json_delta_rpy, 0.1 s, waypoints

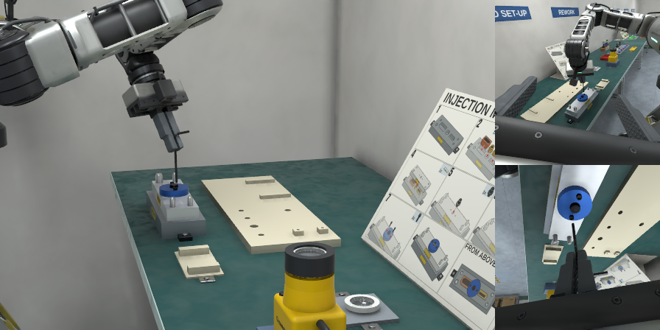R 371 -60 151, 14 -52 -84, 97 25 0, 4. L 253 288 318, 34 -94 -7, -89 -29 -35, 110. Base. Camera -229 -1406 471, 48 85 -24, 87 -49 0

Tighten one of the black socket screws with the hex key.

{"right": {"position": {"x": 1.5, "y": 3.8, "z": -11.3}, "rotation": {"roll": 0.3, "pitch": 0.1, "yaw": -0.2}, "grip": 0.00}, "left": {"position": {"x": -0.9, "y": 0.6, "z": 0.0}}}
